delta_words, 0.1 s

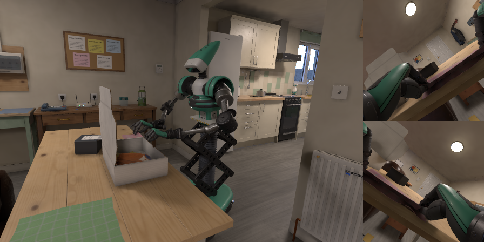R -311 385 1362, -64 62 -46, -50 -79 -36, 0, tips 12 41 124, 21 47 124, 3 46 125, -12 47 122, -28 86 110. L -212 385 1182, -74 62 -27, 58 79 21, 0, tips 15 -42 124, 22 -50 126, 6 -46 125, -13 -47 121, -28 -49 109. Base. Camera 1205, 1 21 98, 100 -3 0

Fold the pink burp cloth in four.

R right 4 down 1 away 2t508536480i497480489m503490495r500500500 L right 3 down 1 away 2t505465480i497524488m499510494r500500500l500500500
